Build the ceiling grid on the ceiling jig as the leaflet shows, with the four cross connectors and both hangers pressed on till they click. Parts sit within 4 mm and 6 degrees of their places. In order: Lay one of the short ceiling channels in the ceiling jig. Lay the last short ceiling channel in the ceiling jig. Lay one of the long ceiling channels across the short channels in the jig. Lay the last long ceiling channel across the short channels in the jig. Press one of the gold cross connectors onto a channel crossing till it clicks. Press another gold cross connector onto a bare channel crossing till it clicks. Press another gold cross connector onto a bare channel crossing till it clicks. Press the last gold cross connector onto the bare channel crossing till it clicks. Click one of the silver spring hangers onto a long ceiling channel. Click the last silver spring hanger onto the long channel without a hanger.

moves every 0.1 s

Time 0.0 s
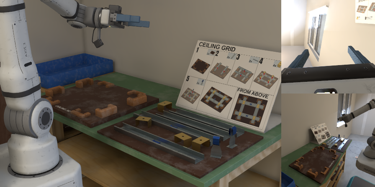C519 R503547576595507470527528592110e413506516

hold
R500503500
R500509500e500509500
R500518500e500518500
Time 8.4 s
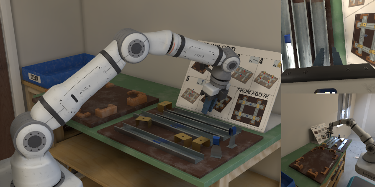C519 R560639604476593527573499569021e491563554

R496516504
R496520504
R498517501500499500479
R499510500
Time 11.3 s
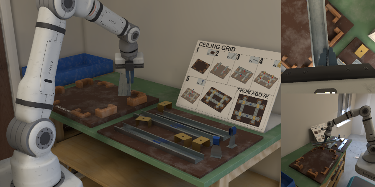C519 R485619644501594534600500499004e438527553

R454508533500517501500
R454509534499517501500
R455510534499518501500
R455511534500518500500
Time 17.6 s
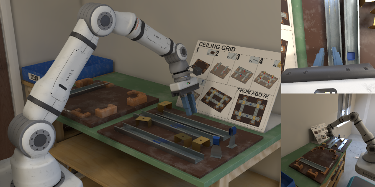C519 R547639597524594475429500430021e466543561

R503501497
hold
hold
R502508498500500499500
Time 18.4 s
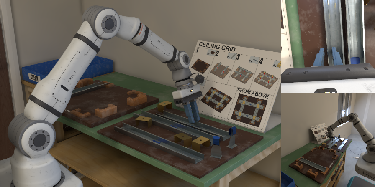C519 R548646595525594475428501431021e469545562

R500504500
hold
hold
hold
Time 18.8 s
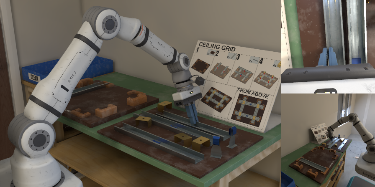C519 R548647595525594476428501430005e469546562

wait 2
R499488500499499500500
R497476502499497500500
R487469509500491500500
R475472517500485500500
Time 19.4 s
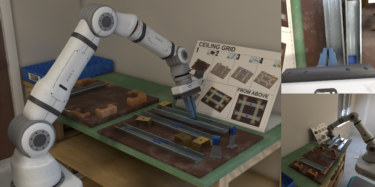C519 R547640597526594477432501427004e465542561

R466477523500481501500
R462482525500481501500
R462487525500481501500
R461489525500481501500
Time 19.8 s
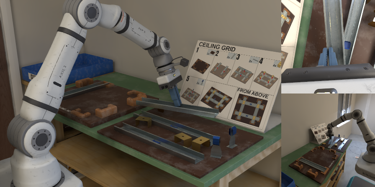C519 R532632607531594484454500411004e454535559

R460490525500480501500
R460492526500480501500
R460493526500481501500
R460494526500481501500
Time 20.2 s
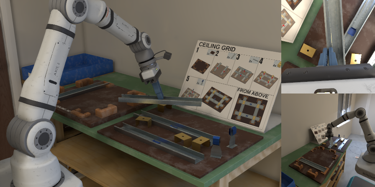C519 R516629619534594493481500402004e445531558

R459495526500481501500
R459495527500481501500
R459497526500481501500
R460498526500480501500
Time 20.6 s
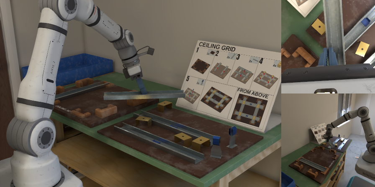C519 R500627630534594502508499400004e437529559

R459499526500480501500
R459501526500481501500
R459503526500481501500
R459504526500481501500
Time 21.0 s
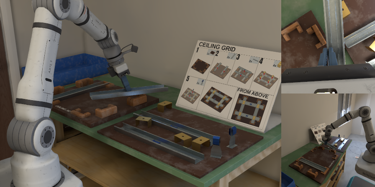C519 R484627642531594511535499406004e432529560

R459507525500481501500
R460509525500481501500
R463513522500482501500
R469515519500484501500
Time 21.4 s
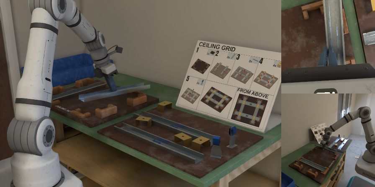C519 R468631652526595518559499419004e428530565

R478515513500488501500
R487512509500491501500
R494507504
hold
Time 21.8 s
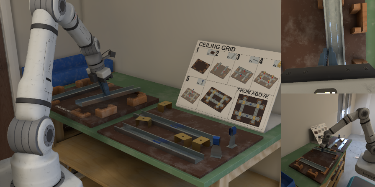C519 R461637657522595521569500428004e428532568

hold
R500499499
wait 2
R499508499
R499516499
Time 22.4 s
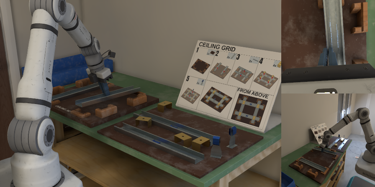C519 R461638657522595522569500428004e428532569

R500515500500499499500
R502508502
R502505501501500499500
R501505501502500499500
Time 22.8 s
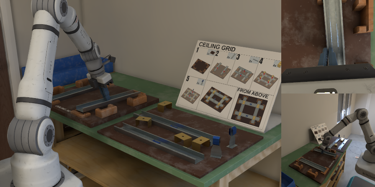C519 R462642657523595522570500428004e428534571

R500505500503500498500
R500505500502500498517
R500503499
R499502499
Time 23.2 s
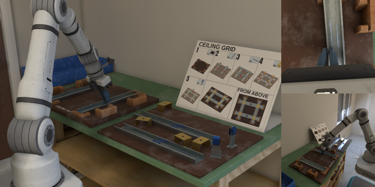C519 R461644657526593525570500428013e428534571

hold
hold
hold
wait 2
R501488498500498500500
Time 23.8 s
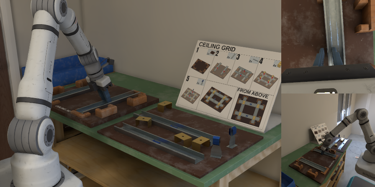C519 R461645657526593525570500428021e428534571

R503478495500496500540
R510475482500490500540
R517480470500484500539
R522485462500481500500
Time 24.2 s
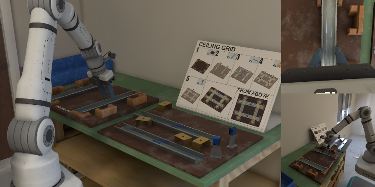C519 R465636650522593528579499438042e428529561

R523489459499481500500
R523493459499481500500
R523495458499481500500
R523496458499480500500
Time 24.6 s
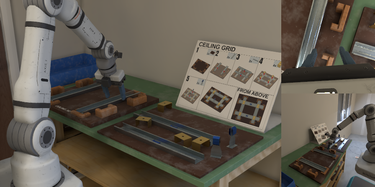C519 R474633633514594532592499461063e429524548

R523497458499480500500
R523498458499480499500
R523499458499480499500
R523500458498480499500
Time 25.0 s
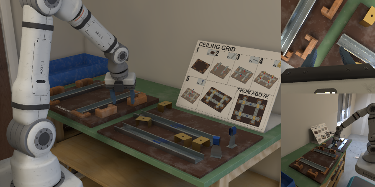C519 R482632615505594534599498488063e430522539

R523501458498481500500
R523501458499481500500
R523501457499480500500
R523502457499480499500
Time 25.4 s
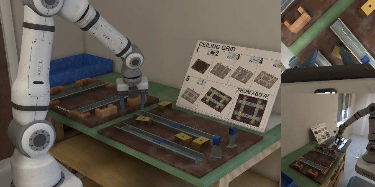C519 R491632597496594533599498516063e433522535

R523503457499480499500
R523504457498480499500
R524505457498480500500
R524506457498481500500
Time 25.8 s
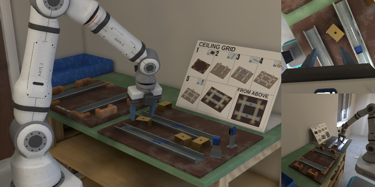C519 R500634579488595530591498542063e438523532

R523507458499481500500
R521509460499482499500
R519510465499484499500
R514509474498487499500
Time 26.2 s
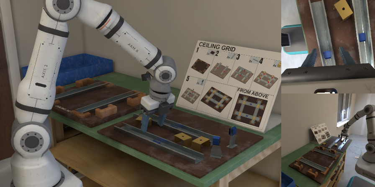C519 R508637563482595525577498563063e447525530

R509508483498491500500
R505505492499496500500
hold
hold
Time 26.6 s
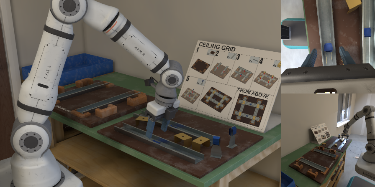C519 R510639558480595523572499569063e451527530

hold
hold
R498509501500499500500
R496517503
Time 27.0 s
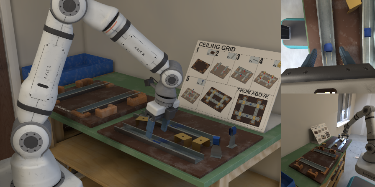C519 R510640558480595522572499570063e451527530

R497521503
R499517501500500500460
R500511500500500500460
R500505500500500500460
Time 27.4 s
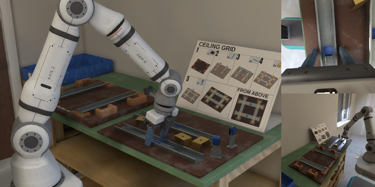C519 R509647559479595522571499570059e455529531

R499501500500500500460
R500500500500500500460
R500499500500500500490
R500499500500500500490
R500500500500500500490
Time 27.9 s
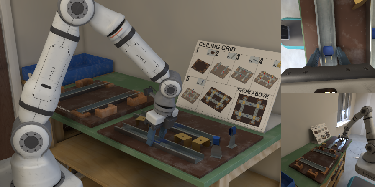C519 R509648559479595522571499570047e455529531

hold
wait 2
R500486500
R498472501
R492459509
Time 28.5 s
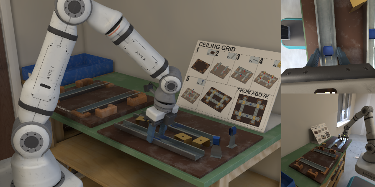C519 R509643560479595522571499570047e452527531

R484455518
R476460529499500500500
R469469536
R464479541500500500500
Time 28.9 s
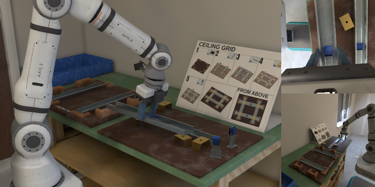C519 R500627570480596521572500570047e438523531

R462485543
R462489544500500500500
R462493545
R461496545500500500500
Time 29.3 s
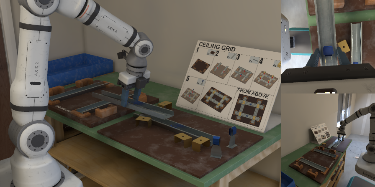C519 R486622589481596520572500570047e430521532

R461498544
R461500544
R462501545501500500500
R461503545500500500500
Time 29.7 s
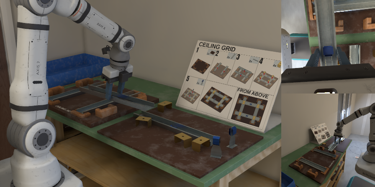C519 R471622607481596520572499570047e427522535

R461504545
R461506545500500500500
R462507545
R462508545
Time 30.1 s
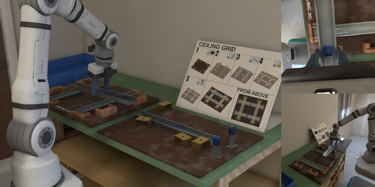C519 R455624626482596520572499570047e427523543

R462509544500500500500
R462510544
R462511544
R465513541
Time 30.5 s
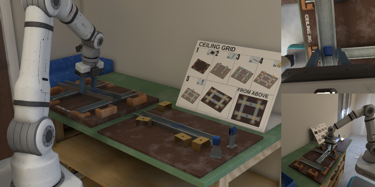C519 R441628645482596519572500570047e426527556

R469513537501500500500
R477511528
R484509519
R492505509500500500500
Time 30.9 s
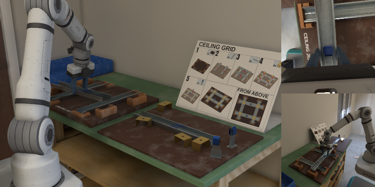C519 R431632657482596520572499570047e425531566

hold
hold
hold
R501508500
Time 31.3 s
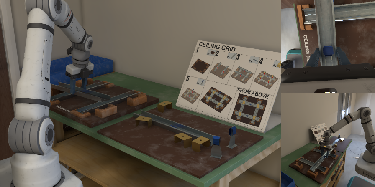C519 R430633658482596519572499570047e424531567

R501516500501500500500
R500515501
R498508502
R498505502501501501500
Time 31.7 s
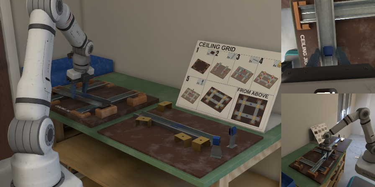C519 R430638658482596520572499570047e425532570

R498505502502500502500
R500505501502500502500
R500505500502500502516
R500504500
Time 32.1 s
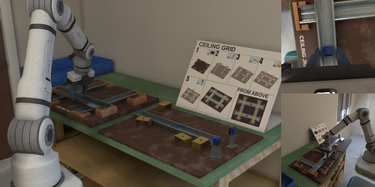C519 R430640659479595523572499570047e426533570

hold
R500501499
hold
hold
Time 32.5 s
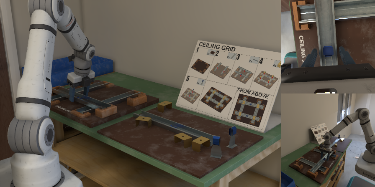C519 R430641658479595523572499570063e426533570

hold
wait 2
R503488499
R508477495
R522474485
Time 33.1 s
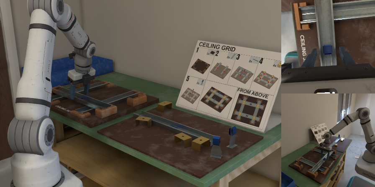C519 R431636658479595523572499570063e426531568

R536481475
R546488470
R548492469
R548495469500501500500
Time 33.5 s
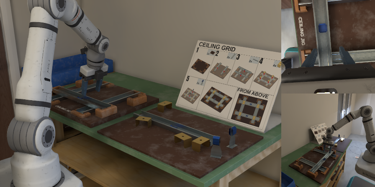C519 R448631646479595524572499570063e430528558

R548497469
R548499468500500500500
R548500469
R548501468500500500500
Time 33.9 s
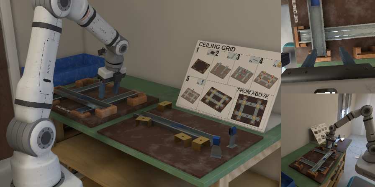C519 R467630632478595524572499569063e435527552

R548502468
R548503468
R549504469
R549504469500500500500
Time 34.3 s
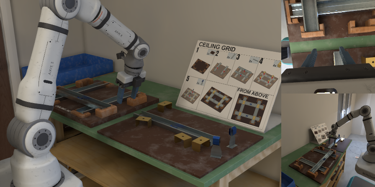C519 R486631618478594524572499569063e442527549

R548504469
R548506469
R548507469
R548508469
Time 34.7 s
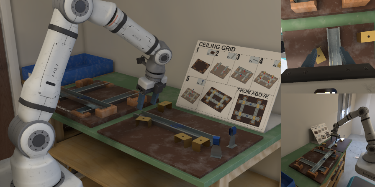C519 R505633605478594525572499569063e452530546

R547509469500501500500
R543510471
R538511475
R528510482
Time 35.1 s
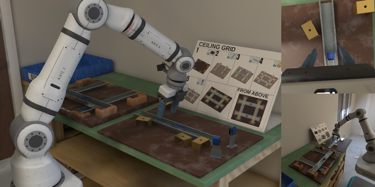C519 R523637592478594525573499569063e463535544

R519509488
R510505494
hold
R500500500
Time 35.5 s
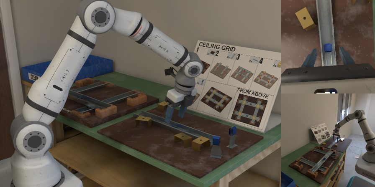C519 R528639589478594525573499569063e467537544

hold
R499501500
R497508501
R496516503500499500500
R496519503
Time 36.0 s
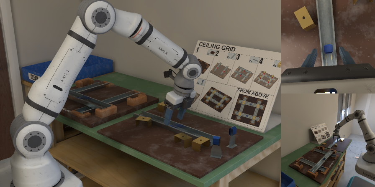C519 R527643589478594525572499569063e468538545

R498517501500500500460
R499510500500500500460
R500505500500500500460
R500501500500500500460
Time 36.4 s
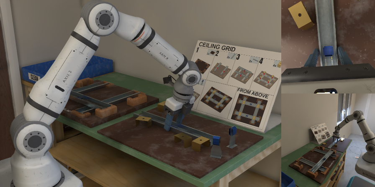C519 R526647590478594524572499569049e470539546

R500500499500500500460
R500499500500500500490
R500499500500500500490
R500499500500500500490
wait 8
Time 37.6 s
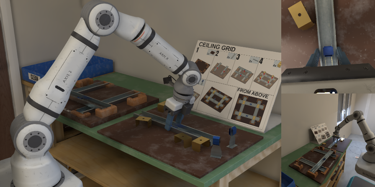C519 R527647589478594524572499569047e470539546

R500487500
R500473500
R500457500
R498451502
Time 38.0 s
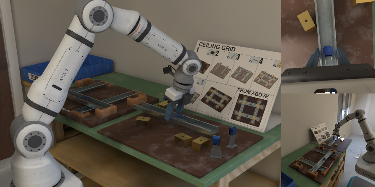C519 R526635590478594525572499569047e466536544

R489456515
R479468529
R471480540
R469487543500500499500
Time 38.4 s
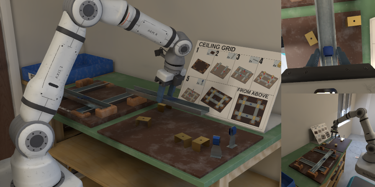C519 R518623602478595524572499569047e458532545

R468491544500500499500
R467493544
R468494544500500500500
R467495544
